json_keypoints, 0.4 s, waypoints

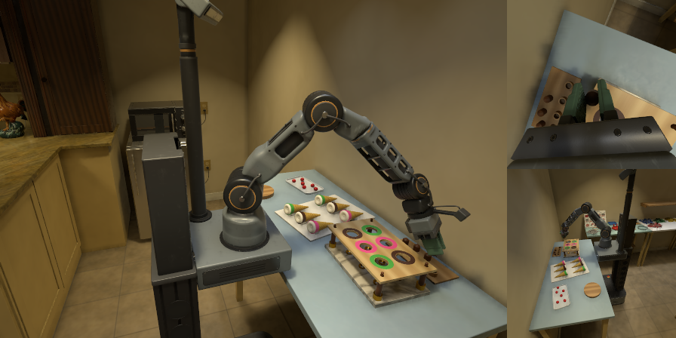R 549 -261 1013, 28 -43 -86, -85 -53 -1, 21. Base. Camera -158 -756 1522, 29 88 -37, 95 -31 1
{"arm": {"points": [516.0, -208.7, 1116.1, 566.6, -249.6, 1013.3, 532.0, -271.4, 1013.0]}, "base": [0.0, 0.0, 0.000]}

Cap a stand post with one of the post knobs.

{"arm": {"points": [500.1, -213.2, 1100.6, 540.4, -260.5, 997.5, 523.2, -270.7, 997.4]}}
